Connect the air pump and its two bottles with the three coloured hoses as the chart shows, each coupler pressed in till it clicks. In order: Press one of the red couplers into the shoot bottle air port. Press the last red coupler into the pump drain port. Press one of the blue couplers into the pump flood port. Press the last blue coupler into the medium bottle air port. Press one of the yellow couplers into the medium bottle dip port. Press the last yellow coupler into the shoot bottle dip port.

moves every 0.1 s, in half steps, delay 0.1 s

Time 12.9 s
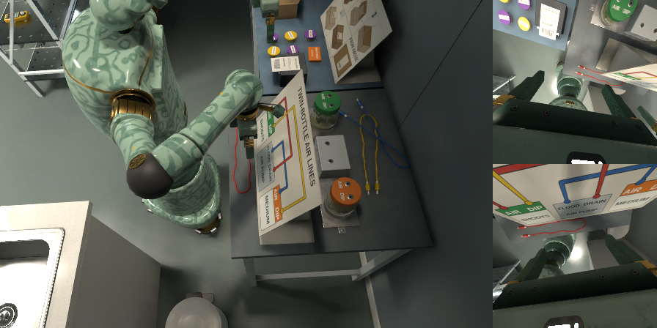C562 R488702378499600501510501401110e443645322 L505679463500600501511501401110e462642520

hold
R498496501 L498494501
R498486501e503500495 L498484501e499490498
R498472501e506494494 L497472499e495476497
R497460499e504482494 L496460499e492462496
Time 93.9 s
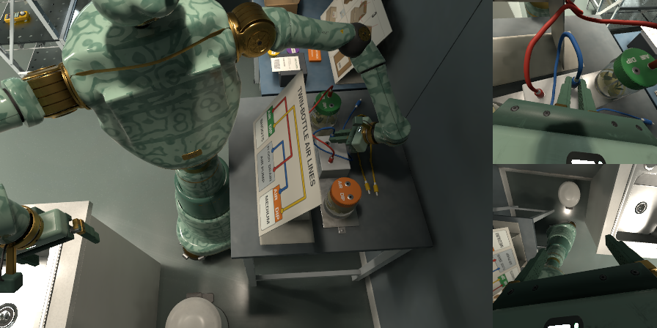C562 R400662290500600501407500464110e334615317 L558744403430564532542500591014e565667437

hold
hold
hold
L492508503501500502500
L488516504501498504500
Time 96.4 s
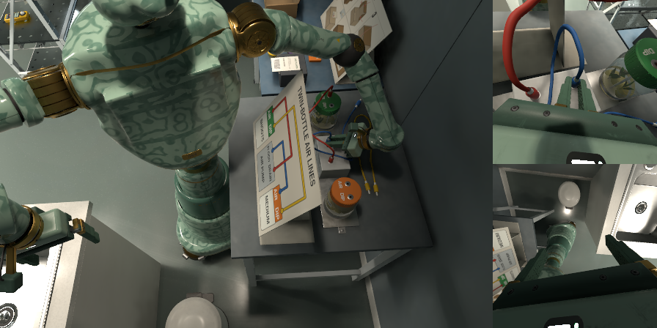C562 R400662290500600501407500464110e334615317 L556753404429562533542501591014e562675435

hold
L501498502
L508490497499498498500
L517474489497494492500
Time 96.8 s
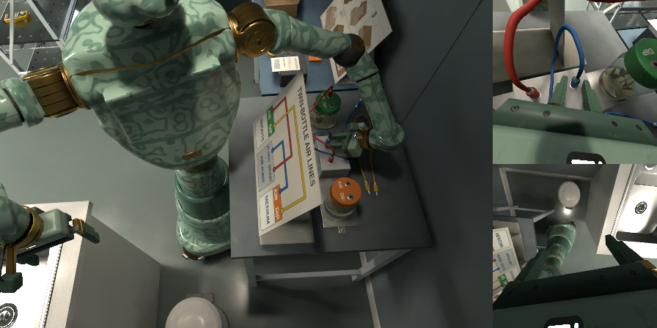C562 R400662290500600501407500464110e334615317 L556753404429562533542501591028e562675435

L526462485496492485500
L529458485496492478500
L526458485495492471500
L522462489496494468500
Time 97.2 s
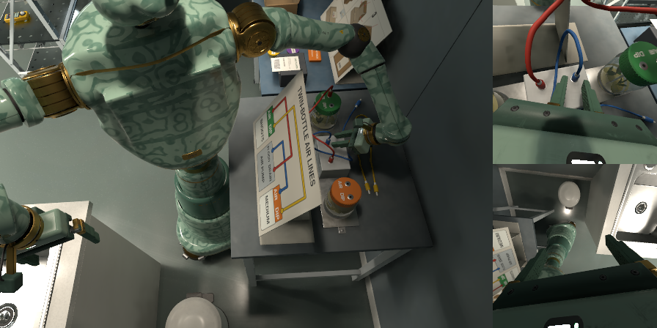C562 R400662290500600501407500464110e334615317 L560747402432568528538499593028e565667438

L516466495497494467500
L513468498499494466500
L508472501499492466500
L506476505500490467500
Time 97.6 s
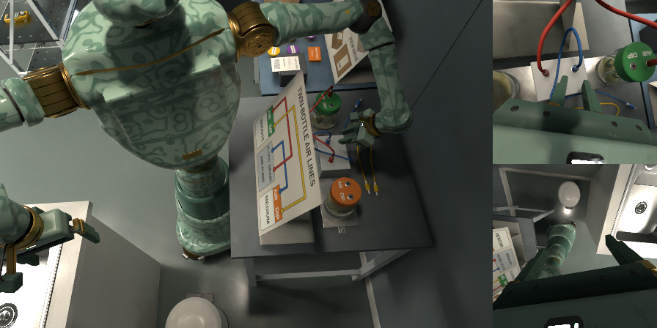C562 R400662290500600501407500464110e334615317 L565739400453585523531491595028e568648441

L508476511500488467500
L509476516500486467500
L507478520501484469500
L507480525500480470500
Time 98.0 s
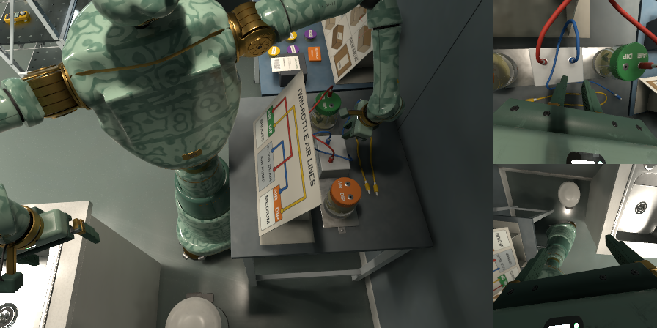C562 R400662290500600501407500464110e334615317 L568733403474594521520484597028e568628439

L509482531501478472500
L512482536501474474500
L513484540501472474500
L515486546501472474500
